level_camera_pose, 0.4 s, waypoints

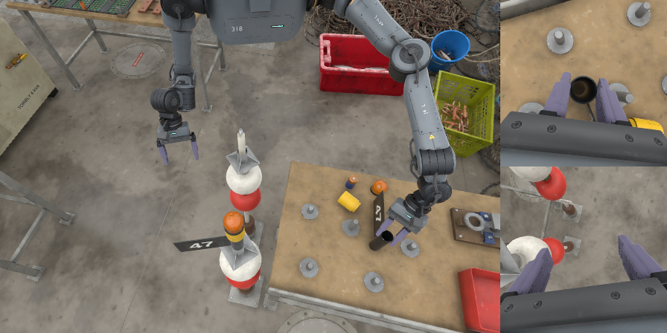R -250 821 524, 8 90 -42, -98 0 -18, 94. L 411 869 260, -36 85 -39, -73 0 68, 37. Base. Camera 1808, -1 86 51, 100 1 0
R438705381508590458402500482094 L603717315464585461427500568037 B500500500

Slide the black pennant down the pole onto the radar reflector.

L600697315470585456418500557027
